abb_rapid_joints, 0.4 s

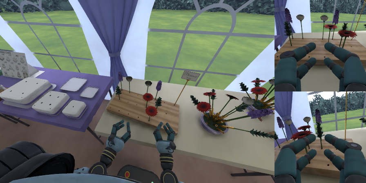R joints -12 36 -61 120 89 58 19, 374 -67 173, 99 15 3, 16 -98 -16, 16, tips 19 -16 131, 19 16 131, -19 16 131, -19 -16 131. L joints -34 49 -48 136 92 56 9, 323 141 181, 98 -13 -13, -13 -99 2, 16, tips 19 16 131, 19 -16 132, -19 -16 132, -19 16 131. Torso joints 741. Base. Camera 129 23 682, 67 17 -72, 24 -97 0
T_ROB_R: MoveAbsJ [-12.0,35.6,-61.3,119.7,88.7,58.0,18.7], vmax, fine, tool0;
T_ROB_R: g_MoveTo 16.5;
T_ROB_R: Set_thumb [18.8,-16.2,131.3];
T_ROB_R: Set_index [18.6,16.4,130.8];
T_ROB_R: Set_middle [-18.6,15.7,131.1];
T_ROB_R: Set_ring [-18.6,-16.0,130.8];
T_ROB_L: MoveAbsJ [-34.1,49.5,-47.9,136.4,92.2,55.9,9.1], vmax, fine, tool0;
T_ROB_L: g_MoveTo 16.1;
T_ROB_L: Set_thumb [18.7,15.9,131.4];
T_ROB_L: Set_index [18.6,-16.5,131.7];
T_ROB_L: Set_middle [-18.6,-16.2,131.7];
T_ROB_L: Set_ring [-18.6,15.8,131.3];
Set_torso [740.6];
Set_base [0.0,0.0,0.0];

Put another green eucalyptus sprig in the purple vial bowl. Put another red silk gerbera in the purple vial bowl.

T_ROB_R: MoveAbsJ [-12.1,35.9,-61.3,119.8,88.7,57.9,19.0], vmax, fine, tool0;
T_ROB_R: g_MoveTo 17.0;
T_ROB_R: Set_thumb [18.8,-16.3,131.3];
T_ROB_R: Set_index [18.6,16.5,130.8];
T_ROB_R: Set_ring [-18.6,-16.1,130.8];
T_ROB_L: MoveAbsJ [-34.0,49.1,-48.0,136.3,92.2,55.8,8.6], vmax, fine, tool0;
T_ROB_L: g_MoveTo 16.5;
T_ROB_L: Set_thumb [18.8,15.8,131.5];
T_ROB_L: Set_index [18.6,-17.2,131.7];
T_ROB_L: Set_middle [-18.6,-16.3,131.6];
T_ROB_L: Set_ring [-18.6,15.3,131.3];
Set_base [-15.2,53.9,1.6];
